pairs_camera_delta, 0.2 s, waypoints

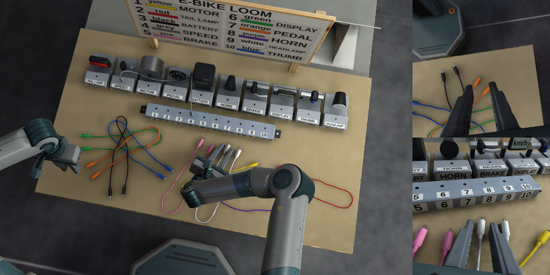R 71 45 1497, 42 -52 74, 85 51 -13, 27. L -424 95 1291, -2 39 92, -98 -18 6, 29. Base. Camera 2308, -1 -22 -98

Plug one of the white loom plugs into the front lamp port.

R: position x=+1 y=-1 z=+2 rotation rx=+0.1 ry=-0.2 rz=-0.1 grip=+1 | L: position x=+0 y=-1 z=+0 | base forward=+0 left=+1 turn_left=+0.0
